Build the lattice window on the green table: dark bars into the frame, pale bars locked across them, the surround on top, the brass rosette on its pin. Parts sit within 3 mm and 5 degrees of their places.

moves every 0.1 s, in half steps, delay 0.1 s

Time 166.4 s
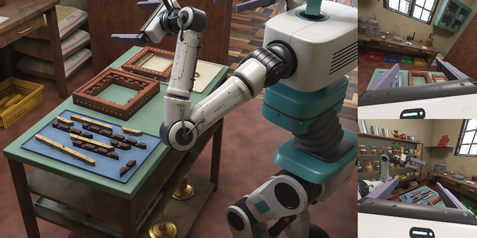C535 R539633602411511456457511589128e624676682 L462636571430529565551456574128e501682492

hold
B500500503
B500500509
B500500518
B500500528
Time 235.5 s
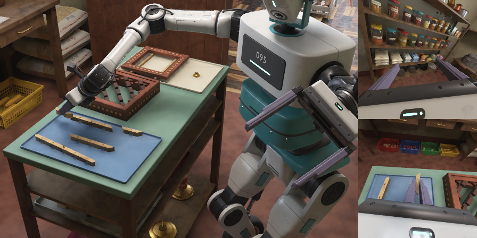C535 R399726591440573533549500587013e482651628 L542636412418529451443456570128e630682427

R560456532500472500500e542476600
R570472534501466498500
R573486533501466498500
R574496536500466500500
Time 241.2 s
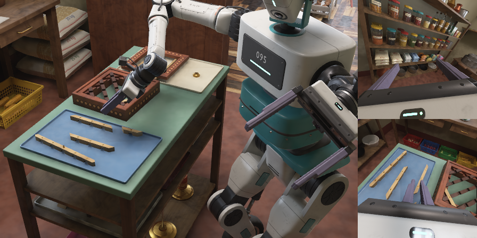C535 R436722575433573514521500598018e485649636 L542636412418530451443456569128e630682427

R475520409500532500500
R480532420500528500500
R487536444500518500500
R493534471500508500500
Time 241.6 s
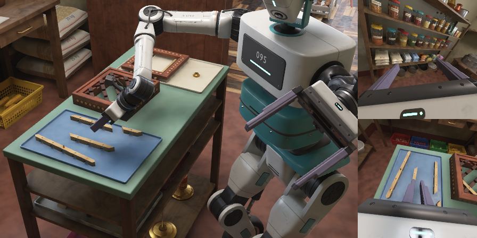C535 R431728558438573529542499591018e478654610 L542636412418530451443456569128e630682427

R496524490
hold
R500502500
hold
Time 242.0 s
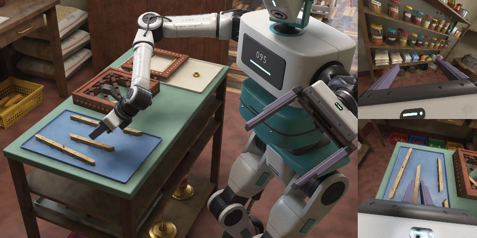C535 R431732557438573529543500591018e478656607 L543636412418529451443456570128e630682427

R500500500499500502506
R500508500
R500520500
R500528500
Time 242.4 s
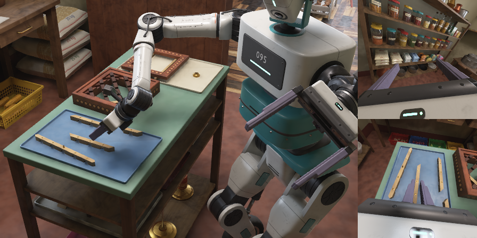C535 R431734557438573529543500590023e478657607 L543636412418529451443456570128e630682427

R500534500
R499532502e500508494
R500524500
R501512498
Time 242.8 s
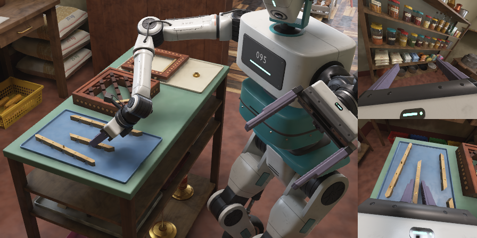C535 R431740557438573529543500590024e478660605 L542636412418529451443456570128e630682427

hold
hold
R500500500500500500476
hold
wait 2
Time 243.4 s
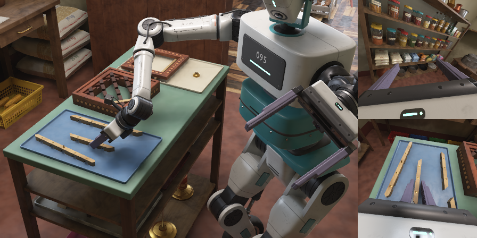C535 R431741557438573529543500590014e478660605 L542636412418529451443456570128e630682427

hold
R500492500
R500482500
R500468500
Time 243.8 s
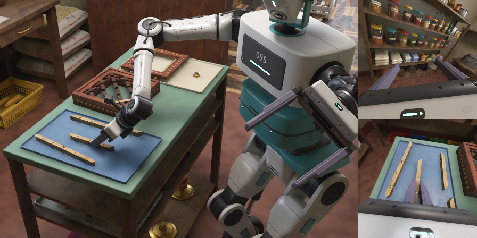C535 R431739557438573529542500591013e478659606 L542636412418529451443456570128e630682427

R500456500
R501448507500498500500
R502440516500496500500
R508444538500490500500
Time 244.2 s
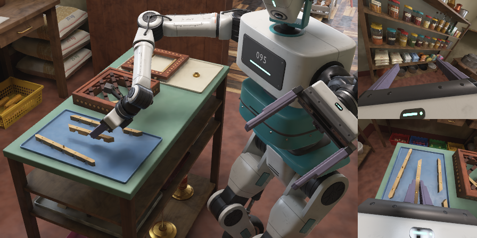C535 R431728558437573527541501591013e478653611 L542636412418529451443456570128e630682427

R515452563500482500500
R518464581500476500500
R521478589501474498500
R523490590503474499500e557494626
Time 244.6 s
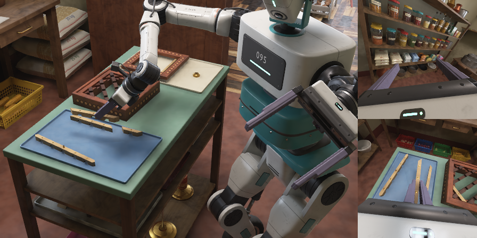C535 R435719575434573516524501597013e485649636 L542636412418529451443456570128e630682427

R523498590502474501500e572500622
R523500590500474500500
R522500592500474500500
R524502593500476500500
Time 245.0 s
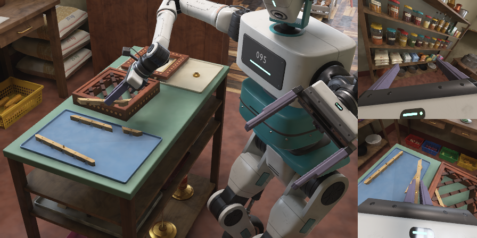C535 R440719595432573502504501600013e505651663 L542636412418529451443456570128e630682427

R525504591500476500500
R525504591500474500500
R524510593501472498500
R522518586502474501500
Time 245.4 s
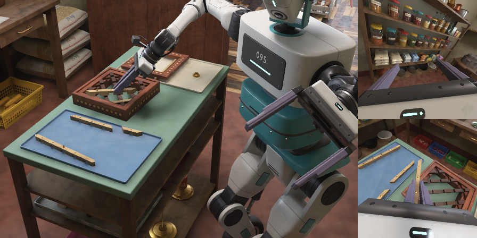C535 R446720614433573488484501599013e538657680 L543636412418529451443456570128e630682427

R520528576502478501500e601504517
R513532556502486501500
R507530529500492500500
R503522512
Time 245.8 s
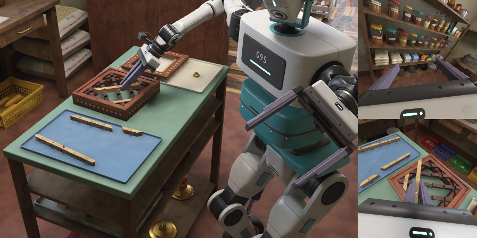C535 R449727626434573480472501596013e552657682 L543636412418529451443456570128e630682427

hold
hold
hold
R499504502
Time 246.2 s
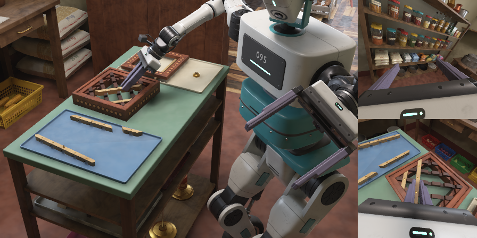C535 R449728627435573481472500596013e552657682 L542636412418529451443456570128e630682427

R498508504500498500500
R498512504
R500514500
R502514496
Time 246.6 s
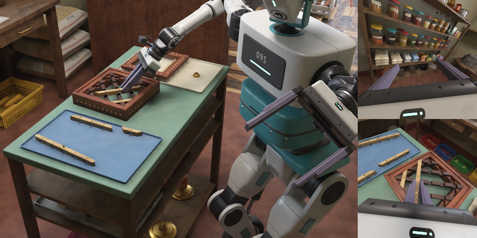C535 R449730628435573480471501596013e552657682 L542636412418529451443456570128e630682427

R502512494
R502510496
R501514498
R500516500
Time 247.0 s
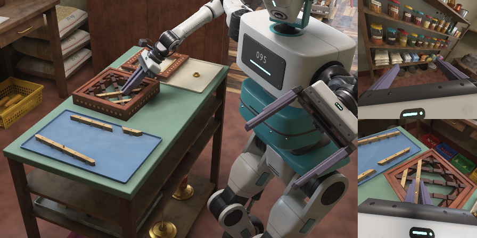C535 R449733627434573480471500596013e551658681 L543636412418529451443456570128e630682427

R500518500
R500510500
R500504500
hold
hold
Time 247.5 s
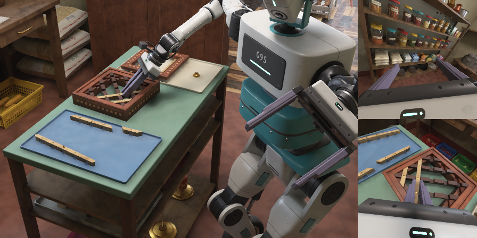C535 R449735627435573480471500596013e550658681 L542636412418529451443456570128e630682427

R500500500
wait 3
R500502500500500500510
R500502500500500500507
hold
hold
R500496500
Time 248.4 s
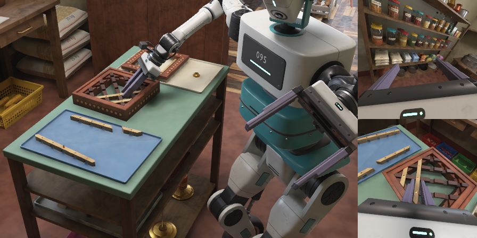C535 R449735627435573480471500596023e550658681 L542636412418529451443456570128e630682427

R500486500
R500474500
R500462500
R497458492500502500500
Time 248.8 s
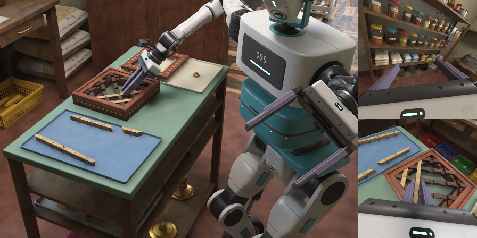C535 R449731627435573480471500596020e552657682 L542636412418529451443456570128e630682427

R486462472500508500500
R474470450501516498500
R463480428500522500500
R457488417500526500500
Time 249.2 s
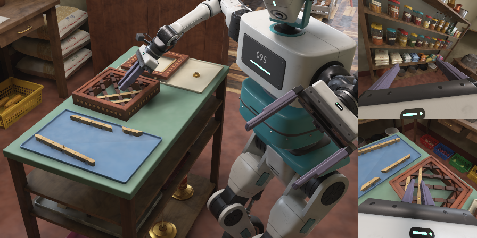C535 R445723619434573486479500598020e538658680 L543636412418529451443456570128e630682427

R456494414500526500500
R456498414500526500500
R457500412500528500500
R457500412500528500500
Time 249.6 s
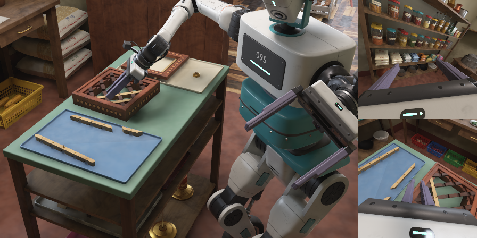C535 R435722600432573499499500600020e506651664 L543636412418529451443456570128e630682427

R459500411500526500500e392476380
R459498411499526502500e410478375
R459498411499526502500
R460500409500526500500
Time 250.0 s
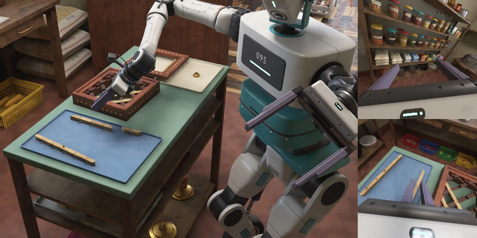C535 R426722581433573514521500598020e485647637 L542636412418530451443456570128e630681427

R459502411500526500500
R461502412500524500500
R461508412500524500500
R462516416499524502500
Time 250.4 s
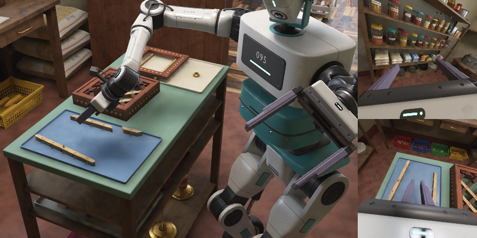C535 R417723562438573528540499592020e478650608 L543636412418530451443456569128e630682427

R467528425499522502500
R474536443497516501500
R485534468
R492526488499502502500
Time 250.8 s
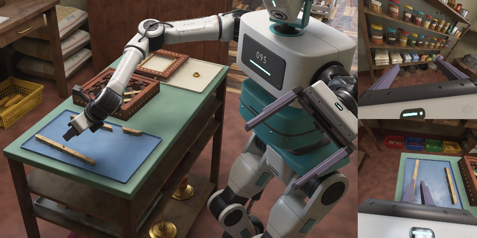C535 R411729547443574536554500584020e480658587 L542636412418530451443456569128e630682427

R494514498
hold
R497500501500498500500
hold
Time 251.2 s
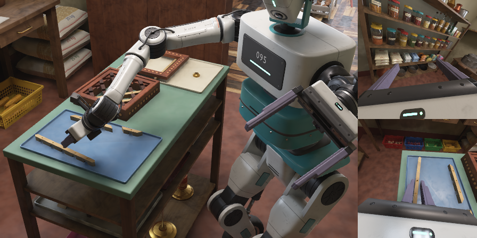C535 R410732546443573537554500584020e480659586 L542636412418529451443456570128e630682427

hold
R499510502500500500504
R498522504
R499532502
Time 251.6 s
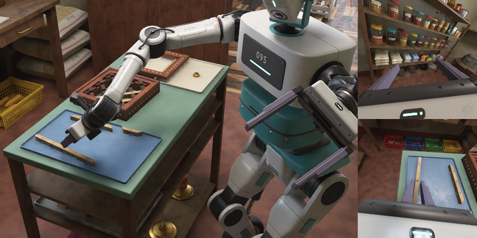C535 R410733546443573536554500584020e481660585 L543636412418529451443456570128e630682427

R500534500
R500530500
R500518500
R500510500
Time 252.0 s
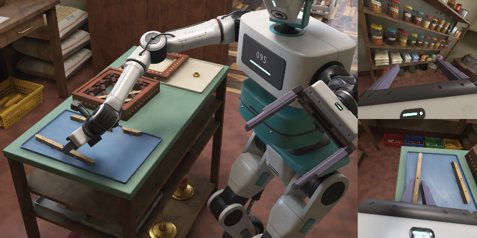C535 R410740547443573537554500584024e481664584 L542636412418529451443456570128e630682427

hold
hold
hold
R500498500500500500476
hold
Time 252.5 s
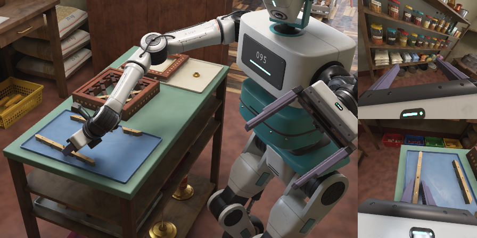C535 R410741547443573537554500584024e482664584 L542636412418529451443456570128e630682427

hold
hold
hold
hold
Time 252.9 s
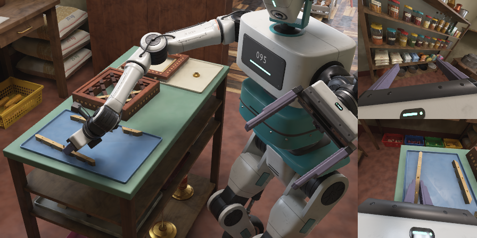C535 R410741547443573537554500584013e482664584 L542636412418529451443456570128e630682427

R500494500
R500484500
R501470498
R500458500
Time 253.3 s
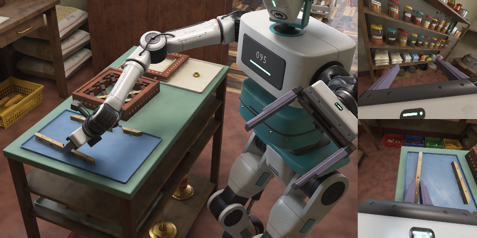C535 R410736546443573536554500584013e481662585 L542636412418529451443456570128e630682427

R501448507502498501500e492462518
R506440516502496501500
R513440536500490500500
R521450563500484500500
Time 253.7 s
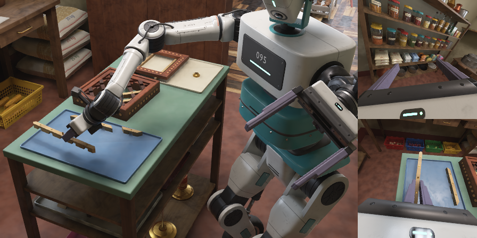C535 R411725550440573534550500587013e479653594 L542636412418529451443456570128e630682427

R527464585501480498500
R533478592501478498500
R535490593501476498500
R534498595501476498500
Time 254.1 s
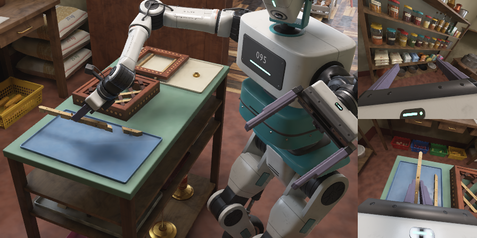C535 R418719570436573523534500594013e480647623 L542636412418529451443456570128e630682427

R534502595501476498500
R535502593500476500500e561500623
R535502593500476500500
R535500593500476500500
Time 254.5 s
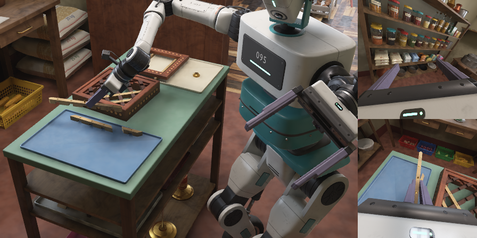C535 R426719590432573510515500599013e494648651 L542636412418529451443456570128e630682427

R535500593500476500500
R535500593500476500500
R535502593503478499500
R536502594503478499500
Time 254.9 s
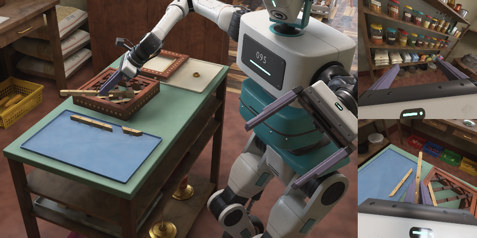C535 R434719610432573498497500600013e520655673 L542636412418529451443456570128e630682427

R536504594500476500500
R536508594500474500500
R533516590500476500500e612516517
R529526580500480500500
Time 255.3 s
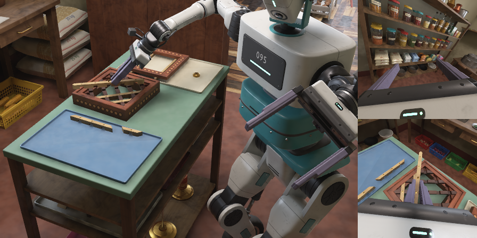C535 R442722633434573483477501597013e549660681 L543636412418529451443456570128e630682427

R523532558502486501500
R512532533503492499500
R505524513503496499500
hold
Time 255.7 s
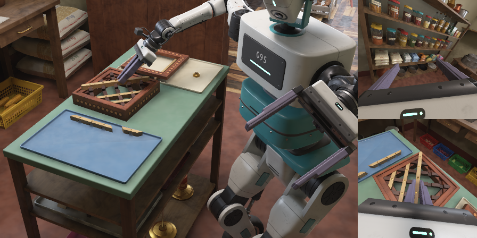C535 R445727639435573480471500596013e555658682 L542636412418529451443456570128e630682427

R502502501
R500500500
hold
R500502500499500497500
R504504502500502496500
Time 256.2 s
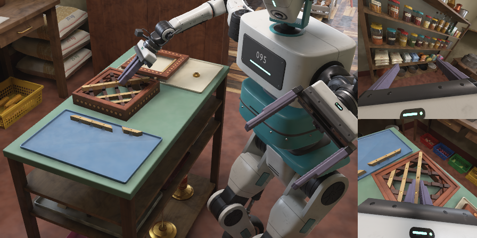C535 R445728639435574481471500596013e555658682 L542636412418529451443456570128e630682427

R504506500500502494500
R503510499
R498512499
R494508500
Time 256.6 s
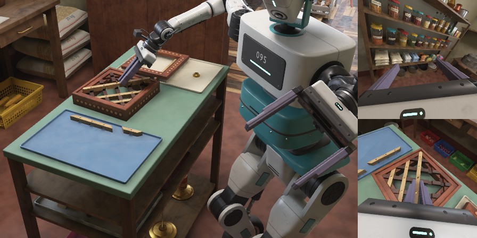C535 R446730639438576481472501596013e554658682 L542636412418529451443456570128e630682427

R492502499
hold
R496504498498500504500
R496508498500500506500
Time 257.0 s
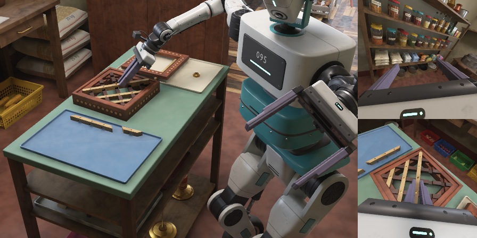C535 R445730639438576481472501596013e553658682 L543636412418529451443456570128e630682427

R498510499
R500512500499500502500
R500516500499500502500
R500518500
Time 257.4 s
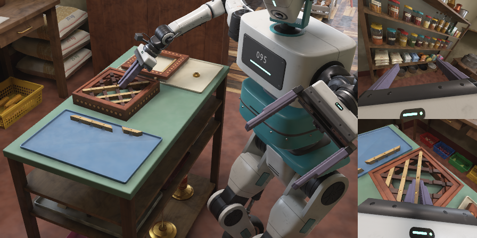C535 R445733639435574481472501596013e554659682 L543636412418529451443456570128e630682427

R500514500
hold
hold
R500500500
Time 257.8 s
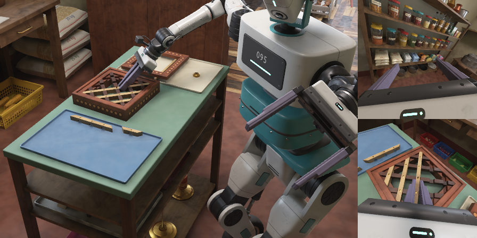C535 R445734639435573481472500596013e553659681 L543636412418529451443456570128e630682427

hold
hold
hold
R500502500500500500510
R500502500500500500507
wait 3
